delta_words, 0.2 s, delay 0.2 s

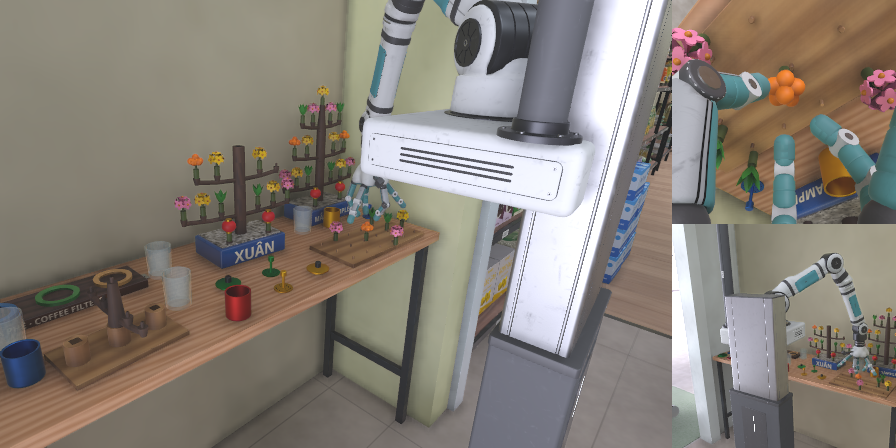R 113 404 1203, 0 100 0, -70 0 72, 43, tips 0 -30 146, 113 -37 129, 18 24 146, -17 24 147, -112 -37 129. Base. Camera 500, 2 34 94, 100 -5 0

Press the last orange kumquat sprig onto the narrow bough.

R left 1 down 5 near 1 open 1t500501500i500500500m500500500r500500500l500500500 B500500500
